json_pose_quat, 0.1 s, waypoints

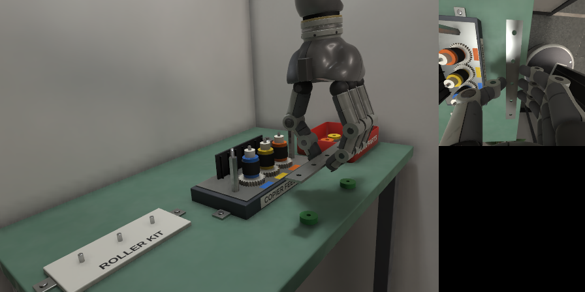R 503 -111 95, -5 -1 -100, -98 -21 5, 22, tips 0 -23 176, 30 22 178, 0 22 178, -30 23 178. Camera 180 319 276, 79 -54 -30, -58 -81 -9
{"arm": {"position": [0.503, -0.111, 0.095], "rotation": [0.020, 0.778, -0.628, -0.015], "gripper": 0.022, "thumb": [0.000, -0.023, 0.176], "index": [0.030, 0.022, 0.178], "middle": [0.000, 0.022, 0.178], "ring": [-0.030, 0.023, 0.178]}}

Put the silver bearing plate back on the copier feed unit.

{"arm": {"position": [0.527, -0.106, 0.127], "gripper": 0.007, "thumb": [0.000, -0.015, 0.173], "index": [0.030, 0.017, 0.177], "middle": [0.000, 0.018, 0.177], "ring": [-0.030, 0.020, 0.177]}}
